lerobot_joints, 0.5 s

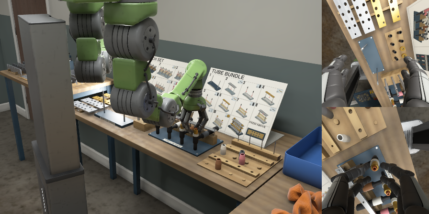R joints -33 0 47 63 125 141 -14, 457 48 952, 0 0 -100, -99 13 0, 23, tips 18 -19 147, 18 19 147, -18 19 147, -18 -19 147. L joints 61 -5 79 43 110 159 -136, 301 588 1068, 0 0 -100, 100 -9 0, 126, tips 18 74 147, 18 -74 147, -18 -74 147, -18 74 147. Torso joints 808. Base. Camera -263 -995 1529, 44 82 -35, 88 -48 0
{"right_j1.pos": -33.1, "right_j2.pos": 0.0, "right_j3.pos": 46.7, "right_j4.pos": 62.7, "right_j5.pos": 125.5, "right_j6.pos": 140.5, "right_j7.pos": -13.6, "right_grip.pos": 18, "right_thumb_x.pos": 18.3, "right_thumb_y.pos": -19.2, "right_thumb_z.pos": 146.6, "right_index_x.pos": 18.4, "right_index_y.pos": 19.3, "right_index_z.pos": 146.7, "right_middle_x.pos": -18.4, "right_middle_y.pos": 19.3, "right_middle_z.pos": 146.7, "right_ring_x.pos": -18.4, "right_ring_y.pos": -19.0, "right_ring_z.pos": 146.6, "left_j1.pos": 60.5, "left_j2.pos": -4.7, "left_j3.pos": 79.0, "left_j4.pos": 42.6, "left_j5.pos": 110.1, "left_j6.pos": 159.1, "left_j7.pos": -135.5, "left_grip.pos": 100, "left_thumb_x.pos": 18.4, "left_thumb_y.pos": 74.0, "left_thumb_z.pos": 146.6, "left_index_x.pos": 18.4, "left_index_y.pos": -74.1, "left_index_z.pos": 146.5, "left_middle_x.pos": -18.4, "left_middle_y.pos": -74.1, "left_middle_z.pos": 146.5, "left_ring_x.pos": -18.4, "left_ring_y.pos": 74.1, "left_ring_z.pos": 146.5, "t1.pos": 807.5, "forward.pos": 0.0, "left.pos": 0.0, "turn_left.pos": 0.0}

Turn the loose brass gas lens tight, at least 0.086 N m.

{"right_j1.pos": -33.4, "right_j2.pos": -4.0, "right_j3.pos": 52.7, "right_j4.pos": 59.7, "right_j5.pos": 127.0, "right_j6.pos": 138.7, "right_j7.pos": -43.7, "right_grip.pos": 18, "right_thumb_x.pos": 18.3, "right_thumb_y.pos": -19.1, "right_thumb_z.pos": 146.2, "right_index_x.pos": 18.4, "right_index_y.pos": 18.9, "right_index_z.pos": 146.1, "right_middle_x.pos": -18.4, "right_middle_y.pos": 19.1, "right_middle_z.pos": 146.5, "right_ring_x.pos": -18.4, "right_ring_y.pos": -19.0, "right_ring_z.pos": 146.5, "left_j1.pos": 60.5, "left_j2.pos": -4.6, "left_j3.pos": 78.9, "left_j4.pos": 42.6, "left_j5.pos": 110.2, "left_j6.pos": 159.1, "left_j7.pos": -135.5, "left_grip.pos": 100, "left_thumb_x.pos": 18.4, "left_thumb_y.pos": 74.0, "left_thumb_z.pos": 146.6, "left_index_x.pos": 18.4, "left_index_y.pos": -74.1, "left_index_z.pos": 146.5, "left_middle_x.pos": -18.4, "left_middle_y.pos": -74.1, "left_middle_z.pos": 146.5, "left_ring_x.pos": -18.4, "left_ring_y.pos": 74.1, "left_ring_z.pos": 146.5, "t1.pos": 807.5, "forward.pos": 0.1, "left.pos": 0.0, "turn_left.pos": 0.0}
